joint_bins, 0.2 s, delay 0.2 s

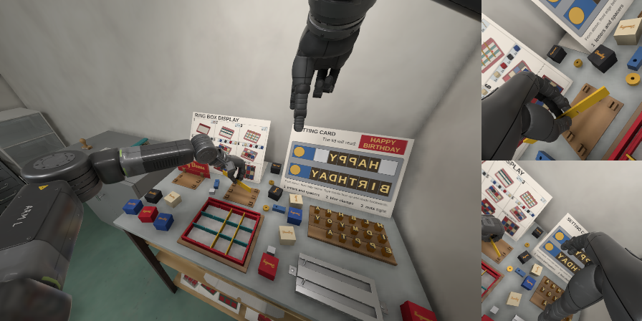R joints 130 15 -76 87 -91 104 -108, 438 -3 439, 0 0 -100, 100 0 0, 96, tips 15 -12 123, 24 105 124, 6 106 125, -10 40 66, -21 39 59. L joints 97 47 -97 94 78 -46 21, 579 171 105, 4 -3 -100, -85 53 -5, 0, tips 15 -39 124, 23 -53 125, 6 -52 125, -10 -41 57, -22 -41 51. Torso joints 257. Base. Head 15 31. Camera 116 24 543, 79 22 -58, 26 -97 -2

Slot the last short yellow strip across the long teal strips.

128 128 128 128 128 128 128 255 128 128 128 128 128 128 128 128 128 128 128 128 128 128 128 124 137 135 131 155 124 81 0 128 128 128 128 128 128 128 128 128 128 128 128 128 128 128 128 128 128 128 128 128
